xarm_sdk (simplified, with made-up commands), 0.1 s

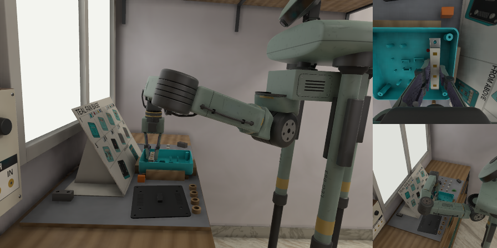R 616 -196 835, 0 0 -100, 100 1 0, 19. Base. Camera 536 751 1144, -5 -98 -19, -100 4 6
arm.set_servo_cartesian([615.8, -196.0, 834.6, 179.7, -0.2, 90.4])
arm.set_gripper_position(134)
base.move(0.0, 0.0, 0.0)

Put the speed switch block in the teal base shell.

arm.set_servo_cartesian([615.8, -196.0, 831.7, 179.7, -0.3, 90.4])
arm.set_gripper_position(68)
base.move(-0.1, 0.1, 0.0)
